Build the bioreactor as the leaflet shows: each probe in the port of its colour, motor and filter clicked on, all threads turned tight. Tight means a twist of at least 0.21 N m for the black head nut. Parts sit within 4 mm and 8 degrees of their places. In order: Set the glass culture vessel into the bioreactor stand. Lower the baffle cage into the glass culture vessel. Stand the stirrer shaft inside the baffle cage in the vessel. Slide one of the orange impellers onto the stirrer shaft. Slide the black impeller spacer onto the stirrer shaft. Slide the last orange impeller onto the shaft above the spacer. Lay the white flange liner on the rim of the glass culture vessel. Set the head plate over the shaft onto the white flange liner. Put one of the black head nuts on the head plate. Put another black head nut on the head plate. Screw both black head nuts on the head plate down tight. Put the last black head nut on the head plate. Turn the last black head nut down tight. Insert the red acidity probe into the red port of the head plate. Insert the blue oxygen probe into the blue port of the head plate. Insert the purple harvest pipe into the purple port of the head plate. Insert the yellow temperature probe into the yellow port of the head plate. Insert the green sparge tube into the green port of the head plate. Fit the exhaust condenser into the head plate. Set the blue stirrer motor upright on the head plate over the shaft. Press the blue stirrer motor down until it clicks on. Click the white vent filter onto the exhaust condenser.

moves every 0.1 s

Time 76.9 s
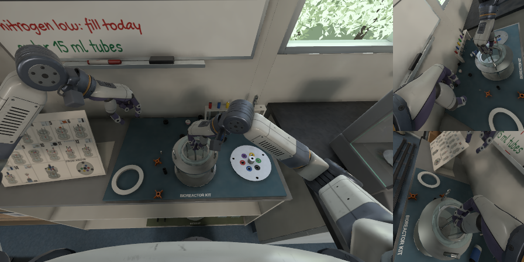C550 R500618329493600497413495549000t516544623i524552625m506549624r490543556l478542551e594604292 L446586337500600501424501435021t514478624i515428626m506456574r490460566l478461560e375582276 E500550

Rt499484501i501514500m501517501r500498508l501497506
Rt499484501i501514500m500517502r500499505l501498507
Ri500511500m500515502
Ri499508500m500511501r500500502
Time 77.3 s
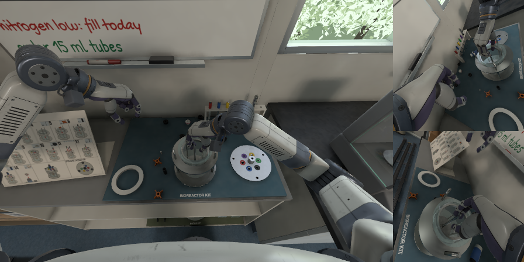C550 R500618329493600497413496549020t515529624i525565625m506564625r490541563l479539558e595604291 L446586337500600501424501435021t514478624i515428626m506456574r490460566l478461560e375582276 E500550

Rt500499500i499502500m500502500r500500502l500500501
Ri500498500m500497500r500500502l500500501
Rr500500502
hold
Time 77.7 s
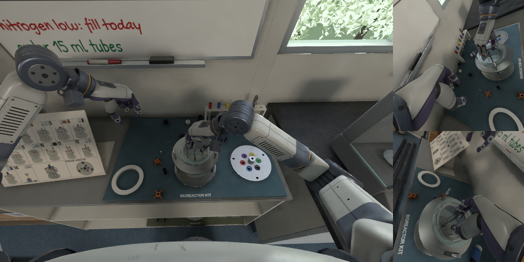C551 R500618329493600497413496549026t515527624i524568625m506568625r490541565l478539559e595604291 L446586337500600501424501435021t514478624i515428626m506456574r490460566l478461560e375582276 E500550

Rr500499501
hold
hold
R500486500 L501507500500501500500
R502472500 L503517500500503500500
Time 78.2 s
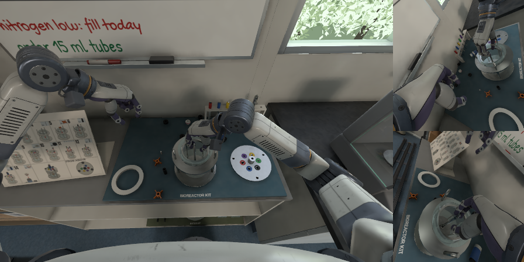C551 R500617329494600497413496549025t515527624i524567625m506567625r490540566l478539560e594604292 L446587337500600501424501435021t514478624i515428626m506456574r490460566l478461560e375582276 E500550

R512459502501501500500 L505533500500505500500
R525457504500503499500 L506547500500506500500
R540461507500504498500 L507555500500507500500
R548469508500505498500 L508556500500507500500
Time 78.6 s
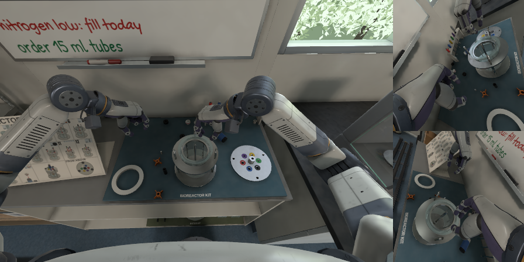C551 R511600331495600498415497552025t515527624i524567625m506567625r490540566l478539560e599596295 L448605337501600500418501442021t514478624i515428626m506456574r490460566l478461560e375588271 E500550

R552476508501505498500 L508555500500507500500
R553477509501505498500 L508556499500507500500
R553476509501505497500 L507556500500507500500
R554475509500505497500 L507557500500507500500
